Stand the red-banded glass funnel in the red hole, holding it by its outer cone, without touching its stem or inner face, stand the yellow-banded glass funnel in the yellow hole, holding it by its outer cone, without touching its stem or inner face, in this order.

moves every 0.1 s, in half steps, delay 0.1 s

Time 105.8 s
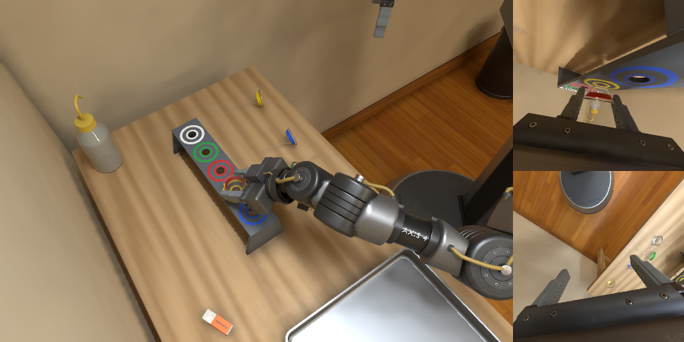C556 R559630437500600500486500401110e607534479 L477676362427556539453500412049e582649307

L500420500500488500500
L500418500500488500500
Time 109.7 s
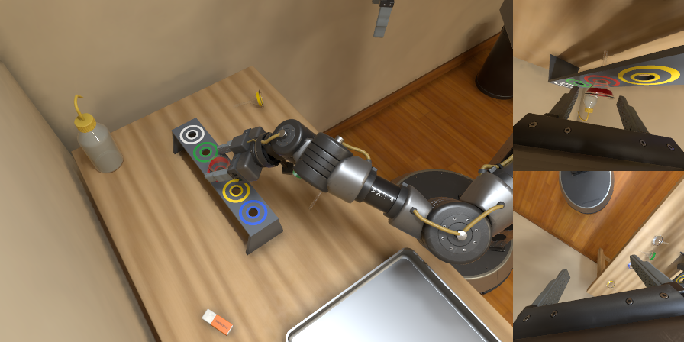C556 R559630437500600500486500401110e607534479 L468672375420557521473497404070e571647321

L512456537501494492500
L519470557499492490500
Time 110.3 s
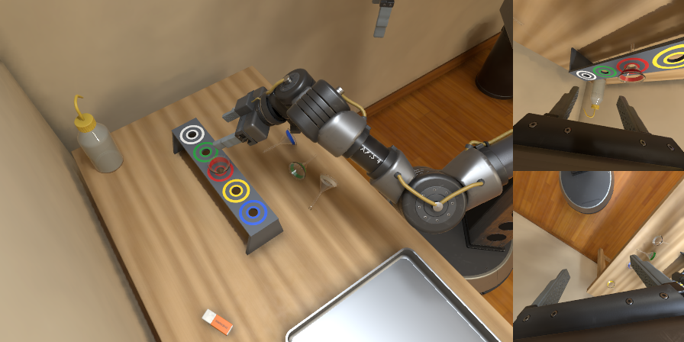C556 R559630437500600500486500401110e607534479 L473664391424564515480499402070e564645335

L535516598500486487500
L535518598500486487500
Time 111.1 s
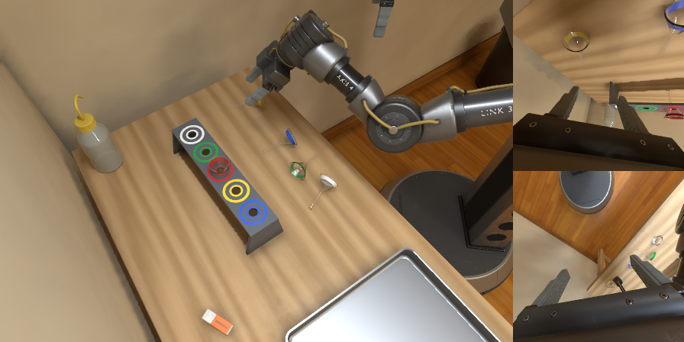C556 R559630437500600500486500401110e606534479 L487675431436577501500501400070e561646377

L519544551499490493500
L516540538501492494500
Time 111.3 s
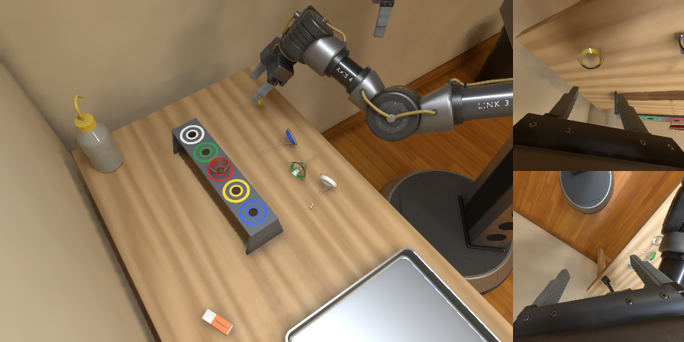C556 R559630437500600500486500401110e607534479 L490680438439579498504500400070e562646384

L509528524500496497500
L503512510
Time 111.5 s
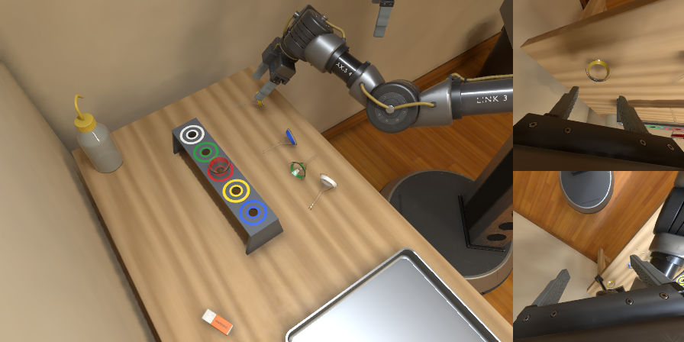C556 R559630437500600500486500401110e607534479 L492684442441580496508500400070e563646388

L501502502500500500500
hold
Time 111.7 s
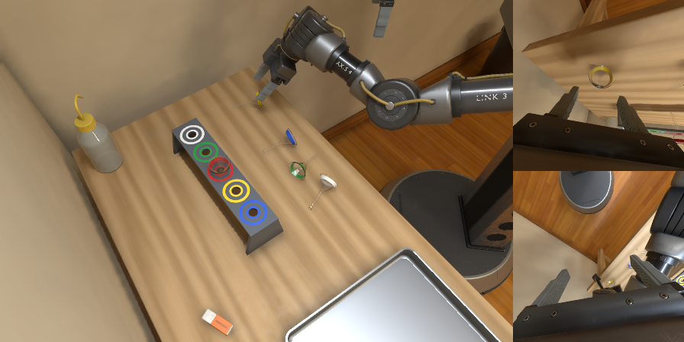C556 R559630437500600500486500401110e607534479 L492686444441581495508500400070e563646389

hold
L500522500
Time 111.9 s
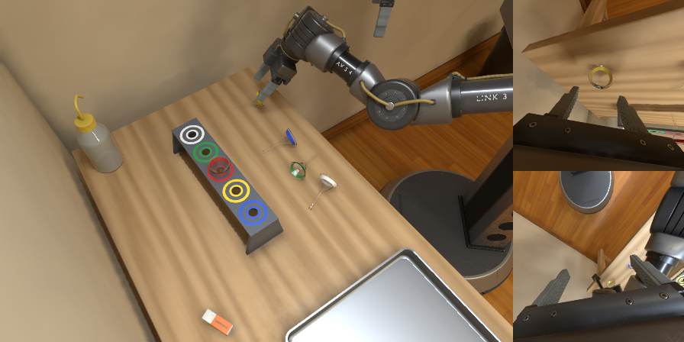C556 R559630437500600500486500401110e607534479 L492686444441581495508500400070e563646389

L500544500
L502554499
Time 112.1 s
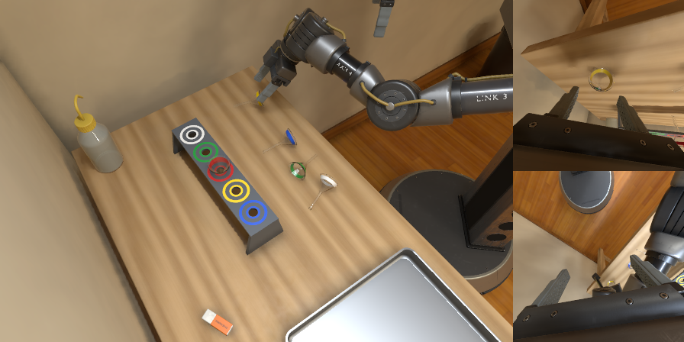C556 R559630437500600500486500401110e607534479 L492689444441581495508500400070e563646388

L500546500
L500534500
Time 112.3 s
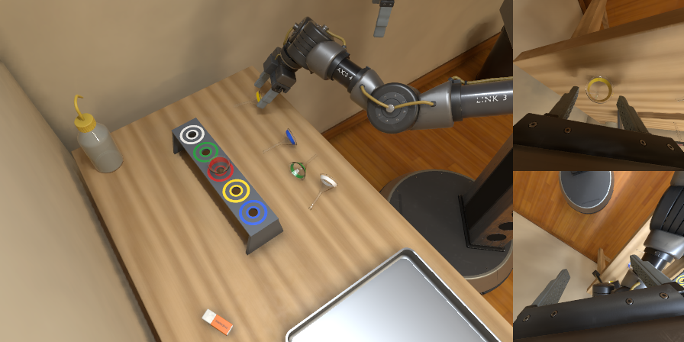C556 R559630437500600500486500401110e607534479 L492694444441581495508500400070e564648387

L500522500
L503512500
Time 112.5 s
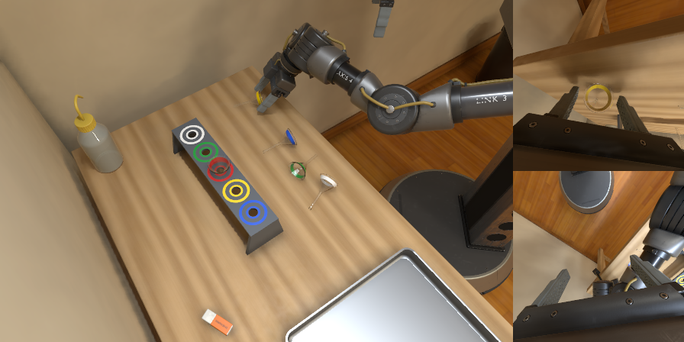C556 R559630437500600500486500401110e607534479 L492697444441581495508500400070e564649387

hold
L500500500
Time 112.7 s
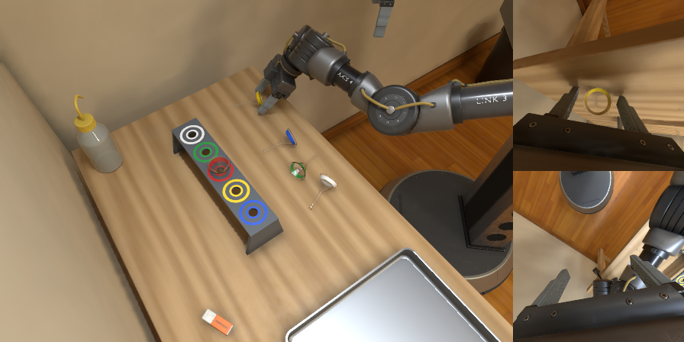C556 R559630437500600500486500401110e607534479 L492698444441581495508500400070e564649386

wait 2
L500498500500500500476
hold
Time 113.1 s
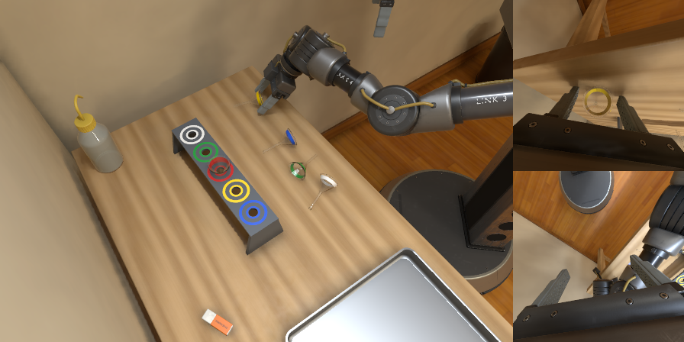C556 R559630437500600500486500401110e607534479 L492698444441581495508500400070e564649386

hold
hold
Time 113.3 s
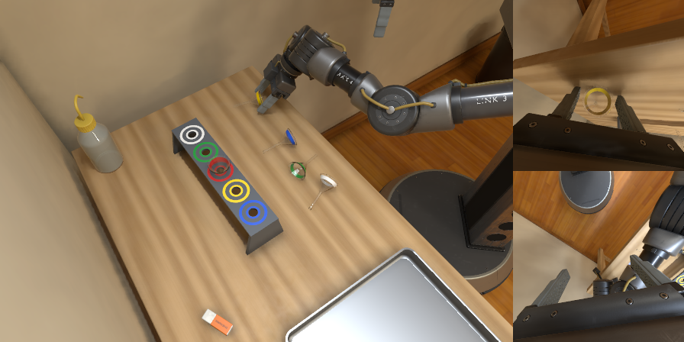C556 R559630437500600500486500401110e607534479 L492698444441581495508500400057e564649386

hold
hold
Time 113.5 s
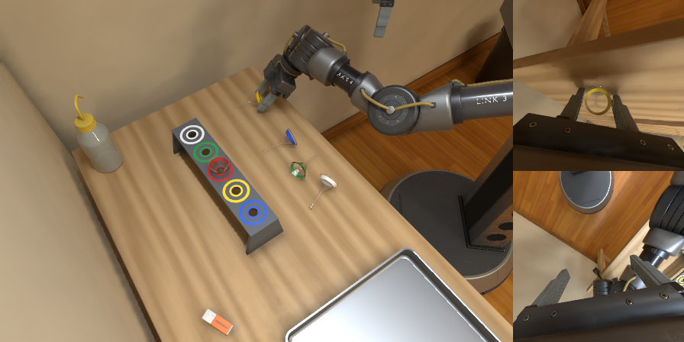C556 R559630437500600500486500401110e607534479 L492698444441581495508500400049e564649386

L500484500504496499496
L500454497514486498500
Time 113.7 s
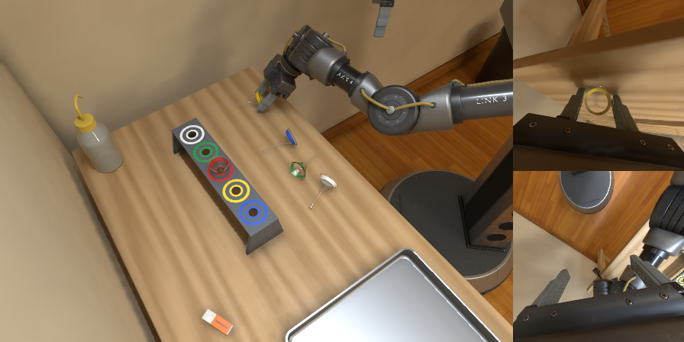C556 R559630437500600500486500401110e607534479 L492698444441581495509500400049e564649386

L500428487528474500500e501506492
L496416470541462499500
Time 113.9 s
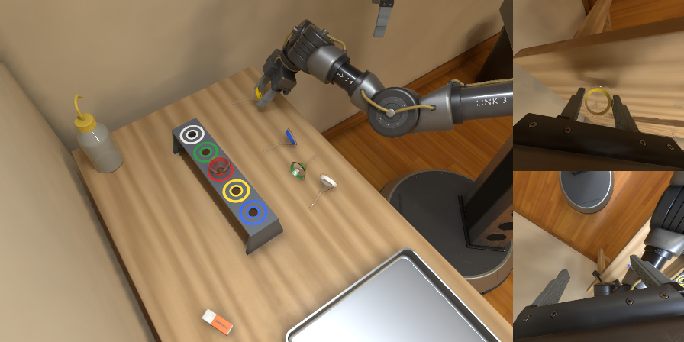C556 R559630437500600500486500401110e607534479 L492692443442581497515507401049e564649386

L490414448548454499500
L487422435549450496500
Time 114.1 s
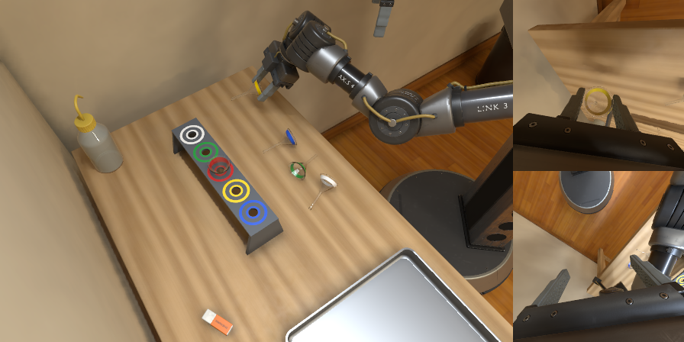C556 R559630437500600500486500401110e606534479 L492683440442582502529523407049e565651385

L485426426550448495500
L486428423552448493500
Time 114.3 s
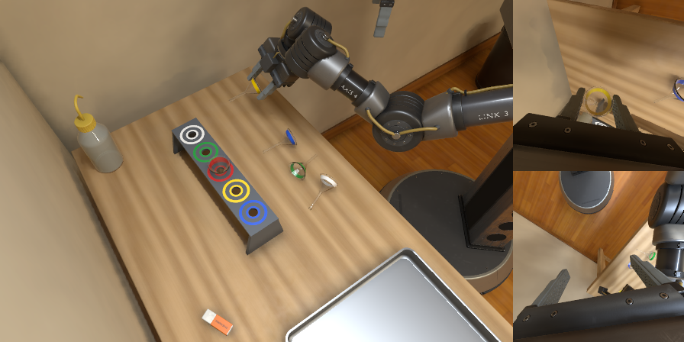C556 R559630437500600500486500401110e606534479 L490675433443582507545538419049e567655385

L486430418552446490500
L485432413552444488500
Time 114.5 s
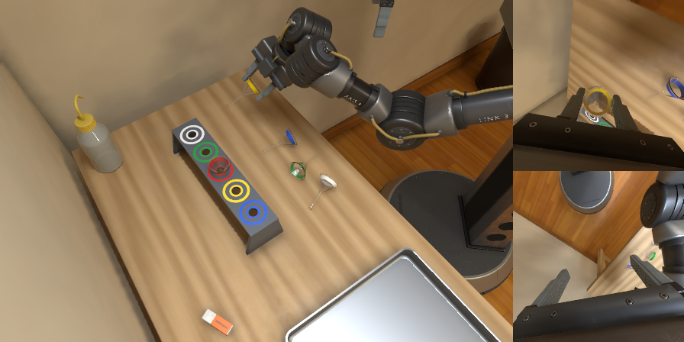C556 R559630437500600500486500401110e606534479 L489667425443581512559550437049e570658388

L486440408552444488500
L483448402552446485500
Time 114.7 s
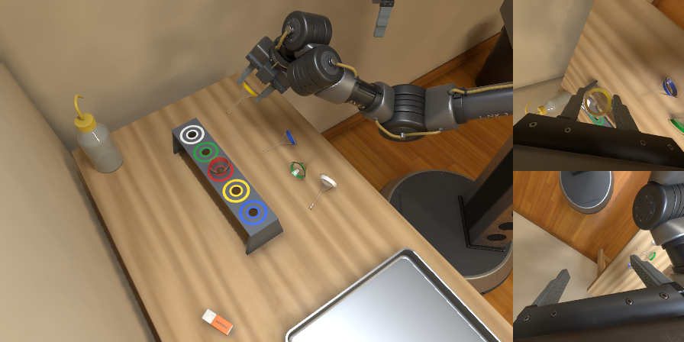C556 R559630437500600500486500401110e606534479 L487660415444581517572557460049e571658392

L484458399551446483500e486470509
L481466396553446482500
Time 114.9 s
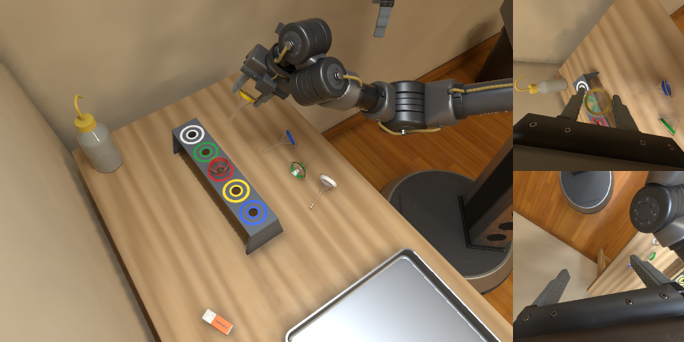C556 R559630437500600500486500401110e606534479 L485655402446581523582557492049e570654395

L483478395553446479500
L483488392550448476500
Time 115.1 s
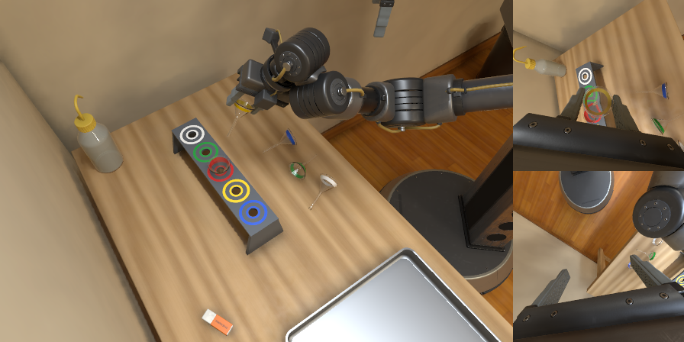C556 R559630437500600500486500401110e606534479 L484653394446580527584552512049e569652394

L480494392550448476500
L481496393548450476500
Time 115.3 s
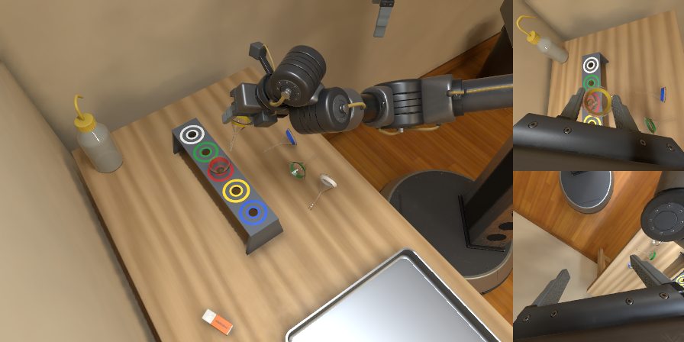C556 R559630437500600500486500401110e606534479 L482652383448579531584540536049e566650391

L483504405543454477500
L487512422536460478500
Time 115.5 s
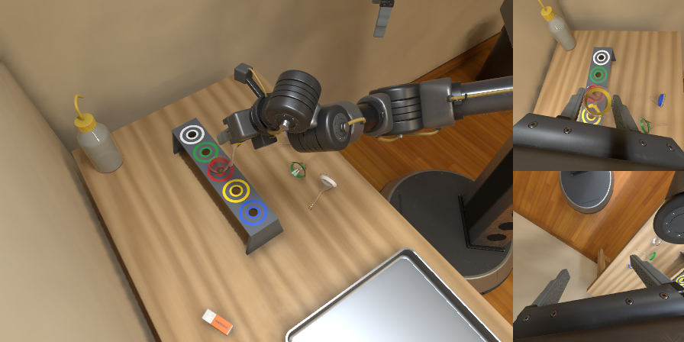C556 R559630437500600500486500401110e606534479 L480652373449578536579525556049e563648386

L491524445529468481500
L494532468524476485500
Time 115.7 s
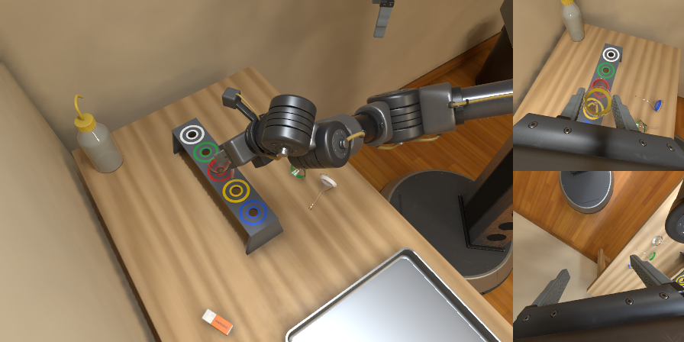C556 R559630437500600500486500401110e606534479 L478654364450577540570509571049e561647379

L498532486517482489500
hold
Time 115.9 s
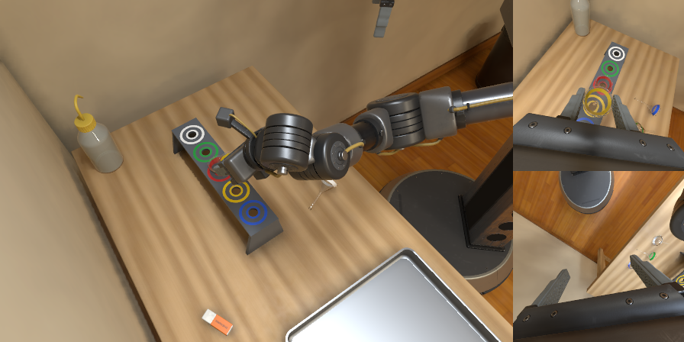C556 R559630437500600500486500401110e606534479 L478658362451576542565501576049e562648378

L500504500
hold
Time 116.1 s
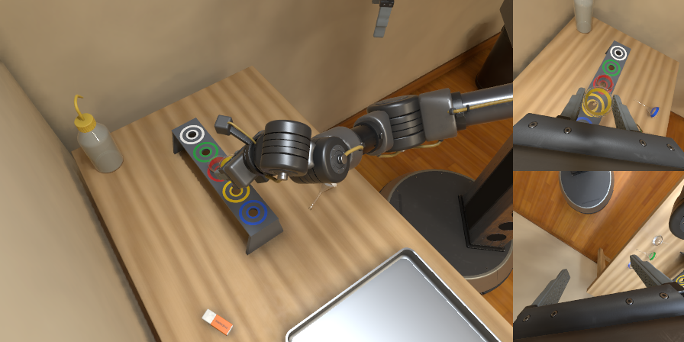C556 R559630437500600500486500401110e606534479 L478658362451577542564500577049e562648378

hold
L500524500
L500550500500500503500
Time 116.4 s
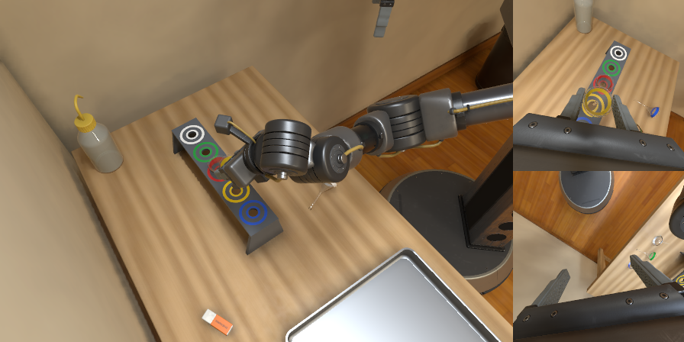C556 R559630437500600500486500401110e606534479 L478658362451577541564500576049e562648377

L501566502
L501566502500500503500
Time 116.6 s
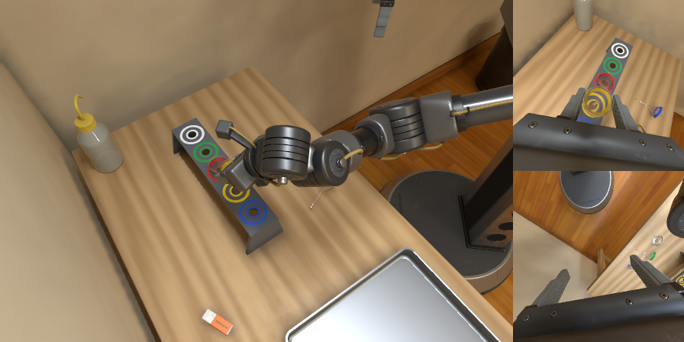C556 R559630437500600500486500401110e606534479 L478663362451576541565500576049e563651377

L501558502500500503500
L501546502e509520492
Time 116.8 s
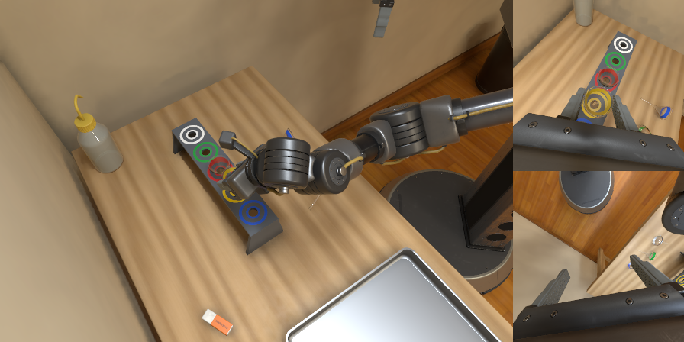C556 R559630437500600500486500401110e606534479 L478670362450576541565501576049e565655377

L501528502e504510492
L500514500e503506495
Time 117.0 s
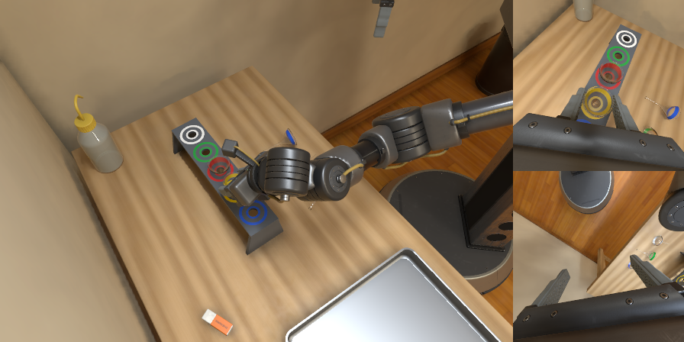C556 R559630437500600500486500401110e606534479 L478676362449576541565502576049e567657377

L500506500
hold
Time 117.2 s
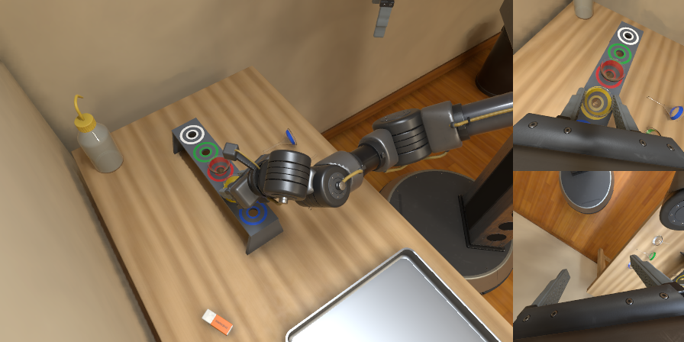C556 R559630437500600500486500401110e607534479 L478677362449576541564501576049e567658376

hold
hold
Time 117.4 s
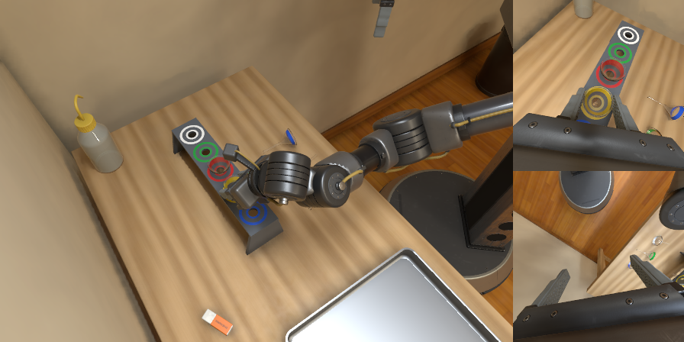C556 R559630437500600500486500401110e606534479 L478677362449576541564502576049e567658376

L500500500500500500521
hold
hold
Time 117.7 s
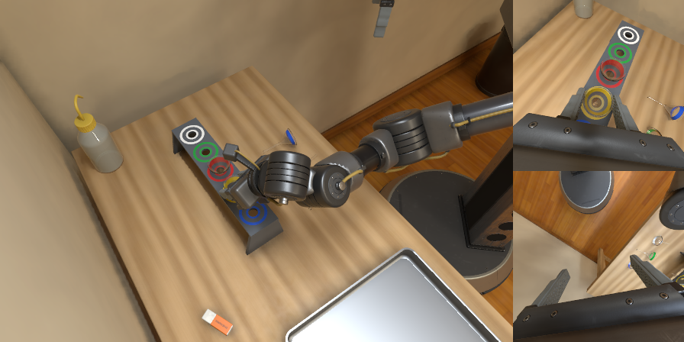C556 R559630437500600500486500401110e606534479 L478677362449576541565502576056e567658376

hold
hold
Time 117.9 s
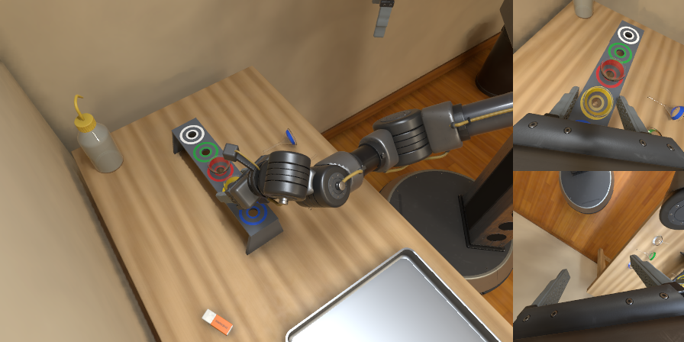C556 R559630437500600500486500401110e606534479 L478678362449576541565502576070e567658376

hold
L502486499
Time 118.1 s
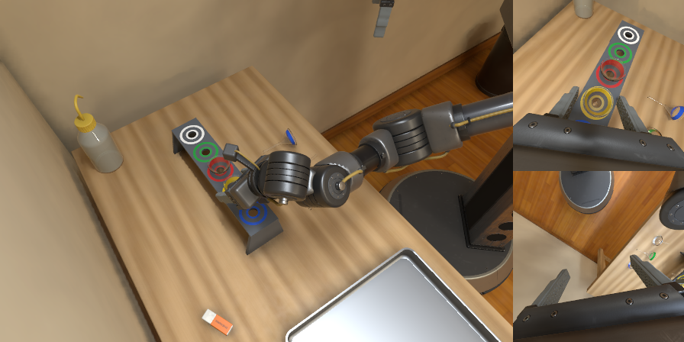C556 R559630437500600500486500401110e606534479 L478678362449576541565502576070e567658376

L500460500
L504436499
